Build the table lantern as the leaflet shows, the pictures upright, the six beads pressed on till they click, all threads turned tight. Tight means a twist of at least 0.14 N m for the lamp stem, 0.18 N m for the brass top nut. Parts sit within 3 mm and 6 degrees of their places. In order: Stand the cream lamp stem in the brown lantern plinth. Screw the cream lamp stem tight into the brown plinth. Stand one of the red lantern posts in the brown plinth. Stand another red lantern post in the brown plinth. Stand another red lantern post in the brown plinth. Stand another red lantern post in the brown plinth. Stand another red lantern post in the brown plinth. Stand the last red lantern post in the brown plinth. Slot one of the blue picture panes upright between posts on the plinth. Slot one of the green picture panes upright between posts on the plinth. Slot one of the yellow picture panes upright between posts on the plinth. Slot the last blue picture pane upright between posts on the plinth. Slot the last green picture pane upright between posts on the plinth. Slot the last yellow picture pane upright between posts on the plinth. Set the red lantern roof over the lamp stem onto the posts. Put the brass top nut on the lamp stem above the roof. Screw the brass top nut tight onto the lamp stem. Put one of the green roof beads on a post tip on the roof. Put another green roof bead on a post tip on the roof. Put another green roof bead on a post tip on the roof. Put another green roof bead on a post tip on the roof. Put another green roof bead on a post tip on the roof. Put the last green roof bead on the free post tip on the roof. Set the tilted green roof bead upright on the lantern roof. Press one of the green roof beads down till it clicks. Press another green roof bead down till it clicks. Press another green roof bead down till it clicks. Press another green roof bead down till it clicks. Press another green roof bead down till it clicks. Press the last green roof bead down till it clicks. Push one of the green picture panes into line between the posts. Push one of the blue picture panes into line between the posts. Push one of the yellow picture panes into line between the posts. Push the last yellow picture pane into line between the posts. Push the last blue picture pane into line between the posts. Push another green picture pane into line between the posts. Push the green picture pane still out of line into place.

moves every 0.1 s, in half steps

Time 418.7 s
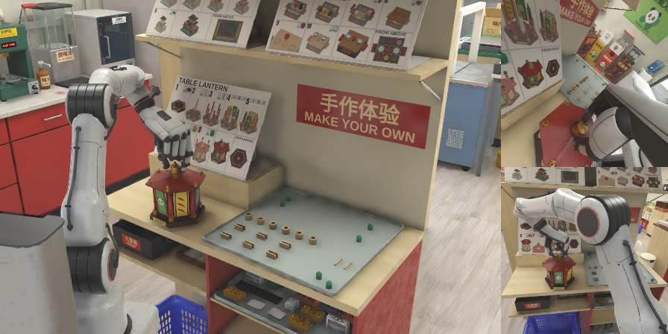C523 R442661635500600500590500456021t521537676i521596678m509562594r486559584l469557577e412587542

Ri500499500m500500504r501496506l500500504
Rm500499505r500498505l500500504
R502498498m499499505r500499504
Rl501500502
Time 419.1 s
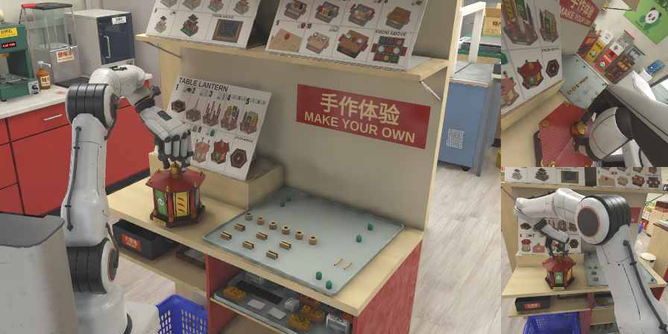C523 R442661635500600500590500456020t521537676i522596678m509561602r486556591l469557582e412587542

Rm500501503r500501502l501499501
R500498498500492500500r500501502l501499501
R501498496500478500500m500501502r500501502l501499501
R501498496500460500500l501499501
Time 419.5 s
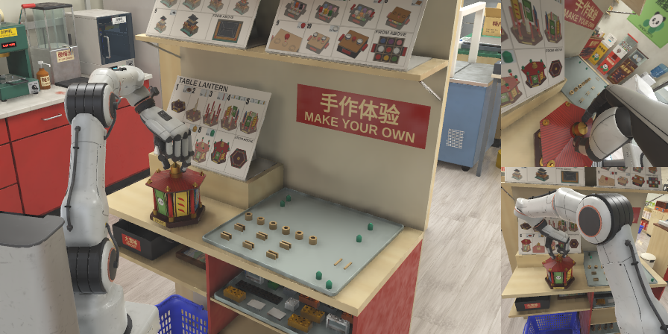C523 R442661635500600500593500463021t521537676i522596678m509561605r486557593l470556584e412586540

R503498496500442500500
R502496498502428500500
R500496498502418500500
R501496496502412500500
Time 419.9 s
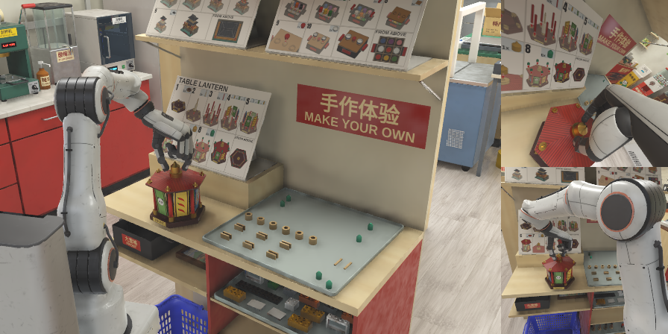C523 R442662635500600499599500515021t521537676i522596678m509562605r486557594l470555584e412578524

R503496496504412503500
R502496498504414503500
R500494498504420501500
R500496498504430501500
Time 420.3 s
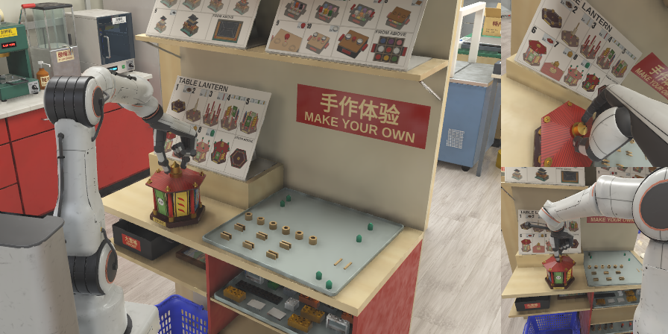C523 R442661635500600498570501572021t521537676i522596678m509562605r486557594l470555584e414574509

R502496498504440503500
R502496498504448503500
R502496498504452503500
R502498498504456503500
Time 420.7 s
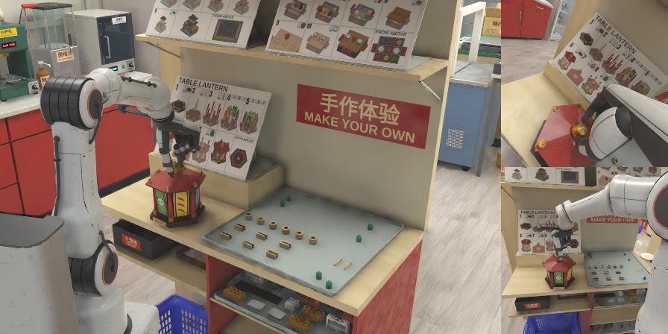C523 R442661635501600499534501594021t521537676i522596678m509562605r486557594l470555584e415574504

R502498498502456502500
R500498498502456502500
R500498500502454502500
R502498500502452502500
